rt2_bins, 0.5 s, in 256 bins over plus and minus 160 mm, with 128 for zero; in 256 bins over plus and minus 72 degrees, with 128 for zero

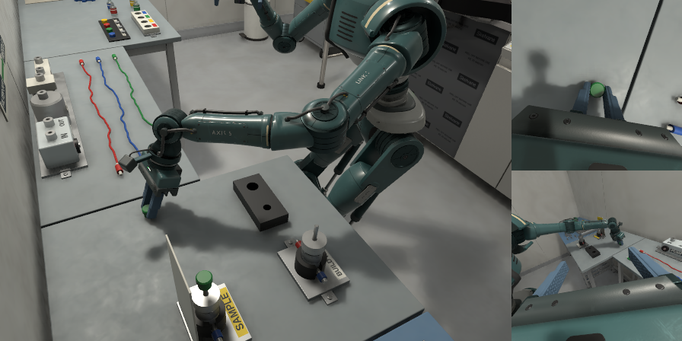R 402 -93 307, 11 98 -17, 99 -10 4, 110. L 628 416 19, 33 18 -93, 46 -89 -1, 24. Base. Camera 453 1041 650, -8 -76 -65, -100 8 2

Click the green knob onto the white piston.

0 128 128 128 128 128 128 0 93 146 163 128 128 131 255 128 128 128
